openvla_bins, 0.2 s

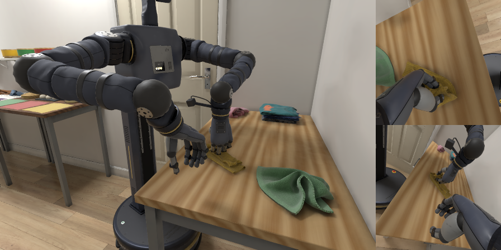R -14 104 545, 1 95 32, 60 -27 75, 34, tips 15 22 124, 21 71 125, 4 72 125, -13 72 122, -28 74 109. L 100 81 802, 1 51 86, -2 -86 51, 4, tips 16 -40 123, 21 -60 125, 4 -59 125, -13 -54 122, -27 -55 109. Base. Camera 1172, -2 -95 -32

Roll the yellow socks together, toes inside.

128 128 128 128 128 128 92 128 128 128 128 128 128 128 128 128 128 128 128 128 128 128 128 128 126 115 126 127 0 126 146 135 128 117 132 128 121 130 128 123 128 128 123 128 128 128 128
